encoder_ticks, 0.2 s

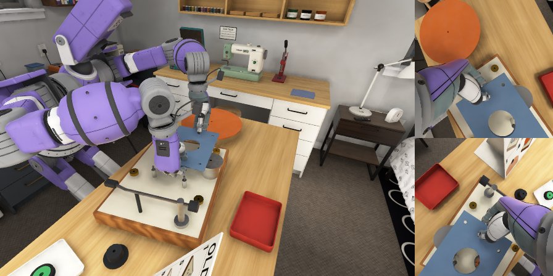R joints 138 50 -93 85 101 -94 125, 572 -220 1025, 6 67 -74, 6 -74 -67, 7, tips 16 35 124, 21 59 125, 4 55 125, -13 56 122. L joints 139 14 -95 75 106 -87 150, 573 -47 1025, 6 -67 -74, -6 -74 67, 7, tips 15 -35 124, 21 -59 125, 4 -55 125, -12 -55 122. Torso joints 355. Base. Camera 741 -649 1423, -19 80 -56, 97 25 3
3621,2619,988,3014,3201,984,3473,7,16,35,124,21,59,125,4,55,125,-13,56,122,3635,2212,963,2900,3249,1059,3751,7,15,-35,124,21,-59,125,4,-55,125,-12,-55,122,355,0,0,2048

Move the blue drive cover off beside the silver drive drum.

3600,2528,995,2849,3182,982,3399,0,16,44,121,20,52,123,4,52,123,-13,54,121,3611,2144,966,2715,3233,1037,3638,0,16,-45,121,20,-51,123,4,-53,124,-12,-52,121,355,0,0,2048
